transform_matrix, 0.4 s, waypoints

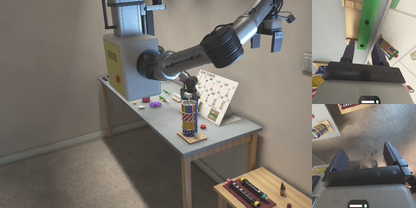R 387 -473 608, 0 0 -100, 0 -100 0, 94. L 514 289 71, 0 0 -100, 100 2 0, 46. Base. Camera -429 -1286 834, 36 85 -37, 91 -41 -7
right matrix: 1.000 0.002 0.000 0.387 0.002 -1.000 -0.001 -0.473 0.000 0.001 -1.000 0.608; gripper: 0.094
left matrix: -0.019 1.000 -0.002 0.514 1.000 0.019 0.000 0.289 0.000 -0.002 -1.000 0.071; gripper: 0.046
base: 0.000 0.000 0.000

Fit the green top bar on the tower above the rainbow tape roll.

right matrix: 1.000 0.002 0.000 0.387 0.002 -1.000 -0.001 -0.473 0.000 0.001 -1.000 0.607
left matrix: -0.019 1.000 0.001 0.512 1.000 0.019 -0.002 0.301 -0.002 0.001 -1.000 0.026
